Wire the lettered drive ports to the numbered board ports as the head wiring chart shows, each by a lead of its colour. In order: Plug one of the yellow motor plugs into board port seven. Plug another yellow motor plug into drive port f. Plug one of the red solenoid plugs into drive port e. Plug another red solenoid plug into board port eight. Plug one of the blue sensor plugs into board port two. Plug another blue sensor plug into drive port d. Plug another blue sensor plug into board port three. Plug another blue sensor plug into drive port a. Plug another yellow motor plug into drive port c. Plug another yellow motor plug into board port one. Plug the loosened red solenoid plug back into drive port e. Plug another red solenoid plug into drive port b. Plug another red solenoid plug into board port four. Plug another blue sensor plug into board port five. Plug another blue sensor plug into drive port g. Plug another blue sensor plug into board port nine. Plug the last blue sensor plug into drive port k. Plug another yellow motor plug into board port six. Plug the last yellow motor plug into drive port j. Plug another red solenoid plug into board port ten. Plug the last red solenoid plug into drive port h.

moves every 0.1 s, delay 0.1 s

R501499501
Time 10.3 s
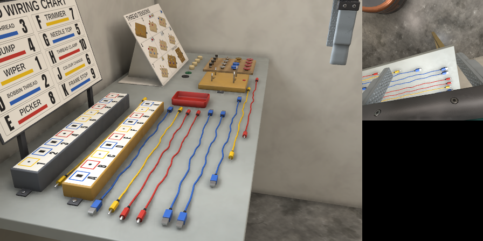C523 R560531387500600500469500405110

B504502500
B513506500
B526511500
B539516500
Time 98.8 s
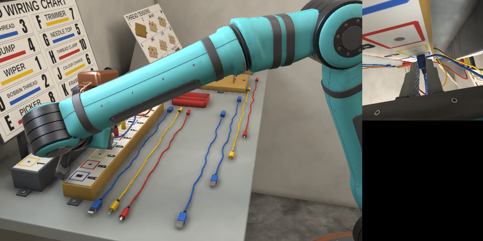C523 R456598447524550583404501527013

R501496501501500500515
hold
hold
R501499500500500500500
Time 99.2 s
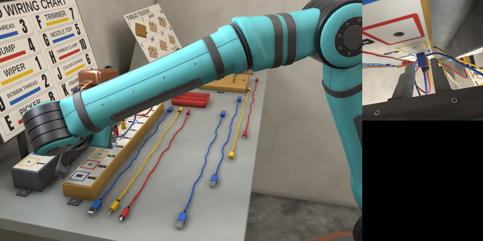C523 R456597447524550583404500527028

R500495496
R499488489
R497482479494498502500
R496477469486496504500
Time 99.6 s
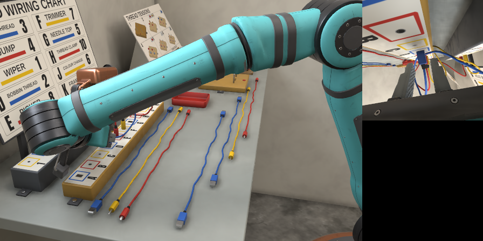C523 R456595444523551583404500527028

R497476462476493505500
R500479459468490506500
R502485459462488507500
R504490460459487506500
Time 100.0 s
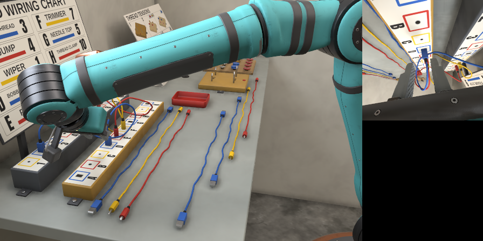C523 R455589432514572568402501519028

R505495461458487505500
R506499462457487503500
R507504463457488502500
R508508463457488500500
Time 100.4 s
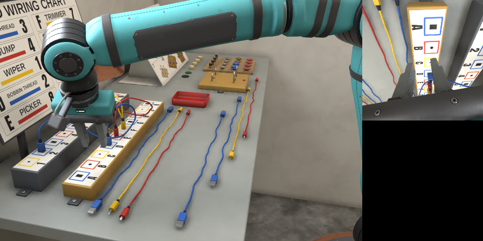C523 R456588418501598522400501501028

R508512466459489499500
R508515469463490498500
R507516474470491498500
R505517479477493498500
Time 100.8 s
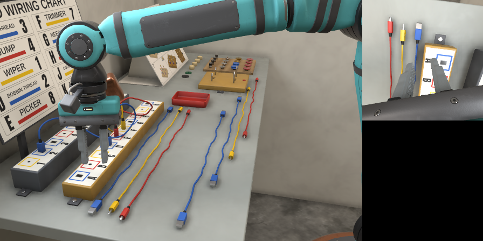C523 R458593406503598480401500489028

R504515486485496498500
R503509493492498499500
hold
hold
